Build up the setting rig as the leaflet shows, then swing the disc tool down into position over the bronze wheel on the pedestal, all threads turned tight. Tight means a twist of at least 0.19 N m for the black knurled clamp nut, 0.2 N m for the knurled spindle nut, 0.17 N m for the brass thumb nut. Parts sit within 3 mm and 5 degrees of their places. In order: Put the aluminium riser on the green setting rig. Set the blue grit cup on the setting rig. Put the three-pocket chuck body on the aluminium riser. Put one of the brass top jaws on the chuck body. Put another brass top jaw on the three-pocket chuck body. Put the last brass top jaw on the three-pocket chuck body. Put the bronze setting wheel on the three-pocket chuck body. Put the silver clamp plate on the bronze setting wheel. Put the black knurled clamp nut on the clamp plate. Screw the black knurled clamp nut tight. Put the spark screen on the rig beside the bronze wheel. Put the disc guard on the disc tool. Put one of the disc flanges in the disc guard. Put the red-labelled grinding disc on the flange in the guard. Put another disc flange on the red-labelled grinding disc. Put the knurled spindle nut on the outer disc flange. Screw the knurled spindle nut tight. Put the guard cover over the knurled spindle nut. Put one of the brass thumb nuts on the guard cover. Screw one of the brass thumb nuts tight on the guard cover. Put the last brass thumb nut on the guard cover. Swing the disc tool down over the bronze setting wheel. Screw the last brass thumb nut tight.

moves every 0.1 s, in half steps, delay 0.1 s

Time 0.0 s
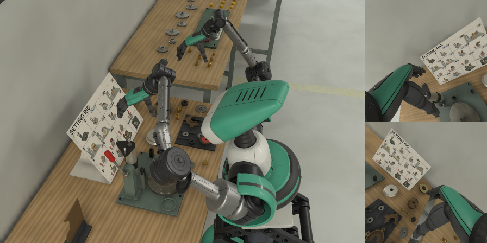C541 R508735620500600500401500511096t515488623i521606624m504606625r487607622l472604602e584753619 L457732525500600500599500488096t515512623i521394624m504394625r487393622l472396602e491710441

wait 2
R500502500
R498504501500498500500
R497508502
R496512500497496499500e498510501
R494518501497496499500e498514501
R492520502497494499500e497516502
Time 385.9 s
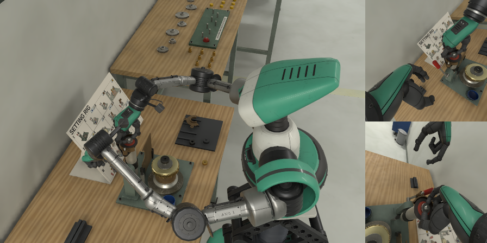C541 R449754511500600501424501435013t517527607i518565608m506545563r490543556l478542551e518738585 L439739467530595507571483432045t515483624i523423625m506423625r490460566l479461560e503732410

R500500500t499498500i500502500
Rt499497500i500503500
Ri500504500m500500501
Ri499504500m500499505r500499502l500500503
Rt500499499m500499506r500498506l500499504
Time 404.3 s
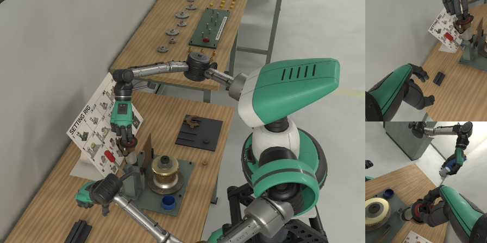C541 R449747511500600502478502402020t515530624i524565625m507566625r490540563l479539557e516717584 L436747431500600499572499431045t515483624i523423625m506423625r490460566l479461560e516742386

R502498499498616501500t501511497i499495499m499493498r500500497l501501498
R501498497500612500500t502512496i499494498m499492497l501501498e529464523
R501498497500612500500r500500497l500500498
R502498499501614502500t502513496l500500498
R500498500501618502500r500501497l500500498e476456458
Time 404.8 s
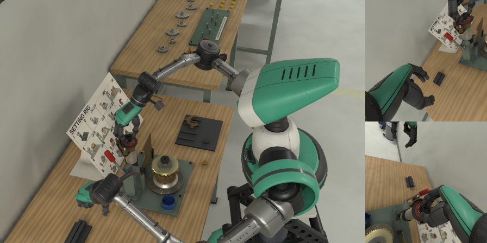C541 R450747511501600500411501455020t514530624i523565625m506565625r490540560l479540554e522710590 L436747431500600499572499431045t515483624i523423625m506423625r490460566l479461560e516742386

R500498500501622502500
R500498500502626499500l500501498e454452416
R500498500502628499500r499501499
R500498500503622498500
R500496500504584500500
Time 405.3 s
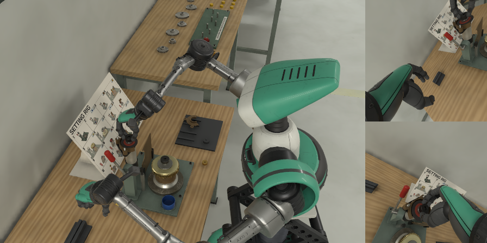C541 R449747511500600499418500557020t515530624i523565625m506565625r490541557l479541551e513700574 L436747431500600499572499431045t515483624i523423625m506423625r490460566l479461560e516742386

R503496501r500501499l500501499
R504496502502508499500
Rt502508498i500496499m500495498r500501499
Rt501510498i499495499r500501499
R503498501500502500500t500505499i499497499m500497499
R503498501500506500500t500501500i499500500m500499500r500499500e502486492
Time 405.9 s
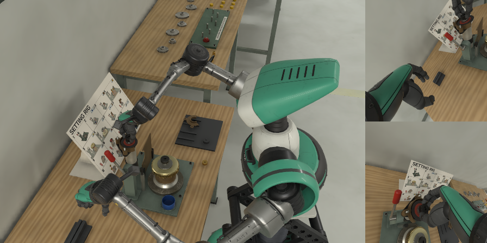C541 R449747511500600501435499576020t515530624i524565625m506565625r490543556l478542550e509699565 L435747431500600499572499431045t515483624i523423625m506423625r490460566l479461560e516742386

R501498502500486500500t500499500i500501500m500501500r500499501e513476506
R501498502500436500500t500499500i500501500m500502500
R503498501500394500500t500498500i500502500m500502500
R504498502500376500500m500502500
R502498503500374500500
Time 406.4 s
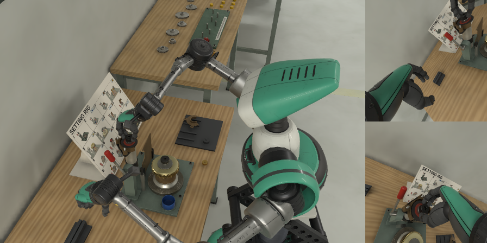C541 R450747511500600501408500539025t515527624i524568625m506568626r490542556l478542550e516700578 L436747431500600499572500431045t515483624i523423625m506423625r490460566l479461560e516742386

R501500502500376500500e543544575
R500500500498380501500
R500498500498384501500
R499498503497388499500t500499500r500499502l500498502
R497498502497388499500r500498503l500498503
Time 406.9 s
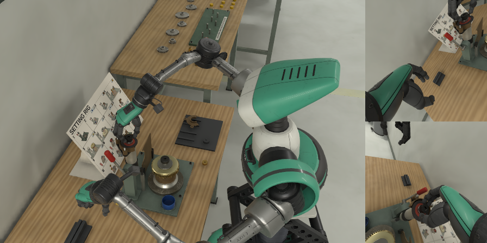C541 R450747511500600502415501448026t515527624i523568625m506569626r490542556l478542550e522709589 L436747431500600499572499431045t515483624i523423625m506423625r490460566l479461560e516742386

R497500502497388499500t500501500i500499500m500498500r500498507l501498508
R498500501497384499500t500505500i500495500m500495500r500500508l501499507
R499500498497380499500m500495500
R501500497497406499500t499500500i500499500m500499500l500500502e453508434
R502500499500450500500t500504498i500499499m500498498
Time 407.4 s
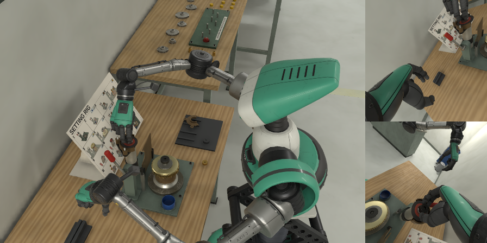C541 R449747511500600501497501400022t516529625i524566626m506566626r490540565l479539559e513717581 L436747431500600499572499431045t515483624i523423625m506423625r490460566l479461560e516742386

R503500501500518500500t500512497i499497499m500497498r500500497l500500498
R503500501502578499500t501515496i499494499m500494498l501500497
R503498501500612500500t501514496e559484575
R502498499500618500500i499493498m500493498r500500497l501501498
R502498499498616501500l501500498
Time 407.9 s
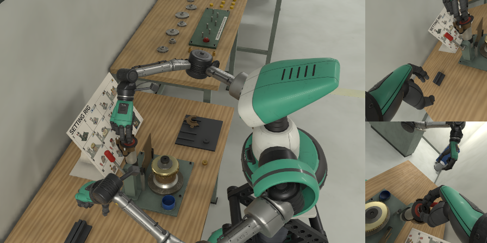C541 R449747511500600502475502403020t515530624i523565626m506565625r490540563l479539557e516716585 L436747431500600499572499431045t515483624i523423625m506423625r490460566l479461560e516742386

R502498499499614503500t502512497r500500497l500500498
R502498499501612502500r500500497l500500498e511458499
R502498499500616500500
R501500497500620500500r500501497l500501498
R501498497501624502500e461452432
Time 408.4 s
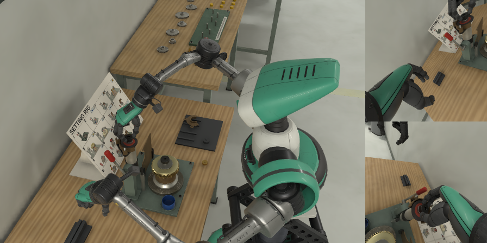C541 R450747511501600500402501478020t515530624i523565625m506565625r490540559l479540554e520705586 L436747431500600499572499431045t515483624i523423625m506423625r490460566l479461560e516742386

R502498499503626501500
R500498500503628501500r499501499l500501499
R500498500503618501500t501509498i499495499m500495499e453478398
R500498500503578501500t500503500i500499500m500499500r500500499
R502498499502526499500t500499500i500501500m500501500r501499500l500499501e496478468
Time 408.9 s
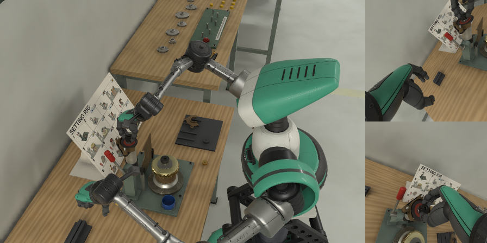C541 R449747511500600500426500568020t515530624i523565625m506565625r490542557l478541552e511699568 L436747431500600499572499431045t515483624i523423625m506423625r490460566l479461560e516742386

R501500502502458499500i500502500m500501500e521482529
R501500502500406500500t500498500i500502500m500502500r500500501
R504498502500378500500t500498500i500502500m500502500
R504498502500372500500i500501500
R501498502500374500500
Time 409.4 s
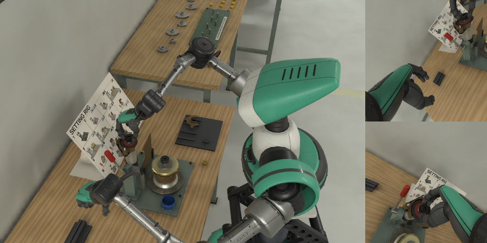C541 R450747511501600501403500524026t515527624i524568625m506568626r491541558l478540553e518701581 L436747431500600499572499431045t515483624i523423625m506423625r490460566l479461560e517742386

R498500501498378501500
R498500501498384501500e523544540
R499498503498388501500
R499498503498388501500t500499500r500500503l500500502
R498498504497388499500r500500504l500500503
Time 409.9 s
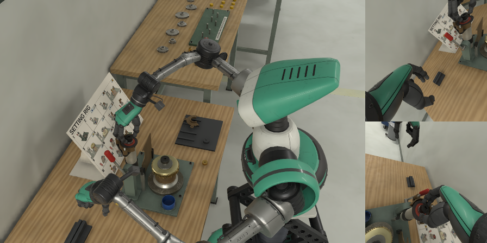C541 R450747511501600502422502437027t515527624i524568625m506569626r490541558l478540553e522709589 L436747431500600499572499431045t515483624i523423625m506423625r490460566l479461560e517742386

R498500501497386499500t500505500i500495500m500494500r500499508l501499506
R497500499497380499500l501499505
R499500498497396499500i500495500m500499500
R502500499497436499500t500503499i500498499m500498498
R503500501500496500500t501509497i499497499m500497498r499500498l500500498e499494498
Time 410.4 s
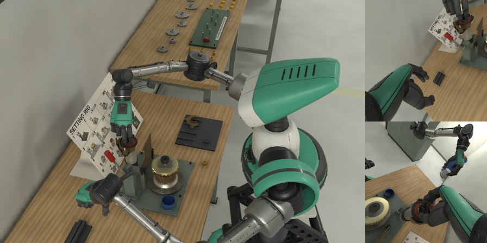C541 R449747511500600501514501401022t515528625i524565626m506566626r491540566l479539559e510718576 L435747431500600499572499431045t515483624i523423625m506423625r490460566l479461560e516742386

R501500502503562501500t501515495i499495498m500494497r500500497e534486547
R503500501503604501500m500494498r500500497l501500497
R503498501498618501500i499494498m500493498r500500497l501501497
R502498499498616501500r500500497
R502498499498614501500r500500497l500500498e531460526
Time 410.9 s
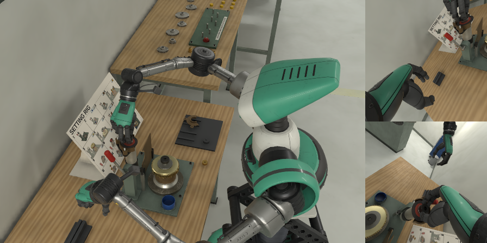C541 R449747511500600502461502408019t515530624i524565625m506565625r490540563l479540556e518715587 L436747431500600499572499431045t515483624i523423625m506423625r490460566l479461560e517742386

R502498499500612500500r500500497l500500498
R502498499500612500500
R501498497501614502500r500501497l500501498
R499498498501618502500e467454443
R500498500501624502500
